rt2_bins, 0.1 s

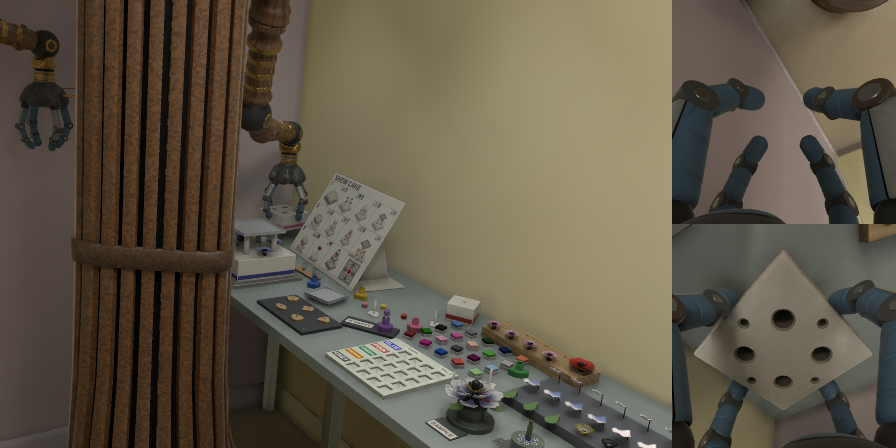R 690 -313 93, 0 0 -100, 73 69 0, 120, tips 0 -71 179, 70 0 179, 0 68 178, -70 0 179. L 373 415 323, 0 0 -100, -71 -71 0, 60, tips 0 40 179, 40 0 179, 0 -40 179, -39 0 179. Base. Camera -1753 -260 709, 96 -10 -25, -7 -99 10

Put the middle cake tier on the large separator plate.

0 129 138 142 128 128 126 118 128 128 128 128 128 128 128 128 128 128 128 128 128 128 128 128 128 128 176 128 128 128 128 128 128 128 128 128 128 128 128 128 128 128
